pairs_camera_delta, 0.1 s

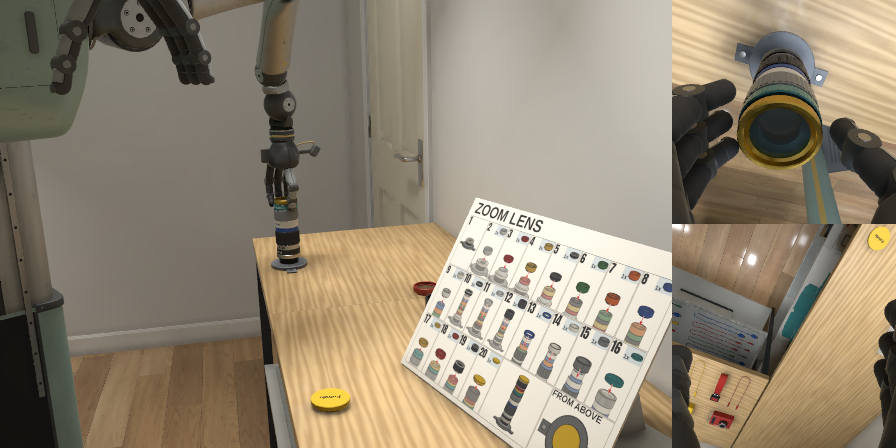R -214 -158 736, 4 97 24, 77 -19 61, 126, tips 0 -75 145, 23 74 147, 0 74 147, -23 74 147. L -121 -54 1688, 4 97 24, 39 21 -90, 67, tips 0 42 145, 23 -40 147, 0 -44 147, -23 -40 147. Base. Camera 1363, -5 -97 -24

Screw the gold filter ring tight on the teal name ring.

R: position x=+0 y=+0 z=+0 | L: position x=-1 y=-1 z=-1 grip=+1 thumb thumb_x=+0 thumb_y=+2 thumb_z=+0 index index_x=+0 index_y=-2 index_z=+0 middle middle_x=+0 middle_y=-1 middle_z=+0 ring ring_x=+0 ring_y=-2 ring_z=+0 | base forward=+0 left=+0 turn_left=+0.0
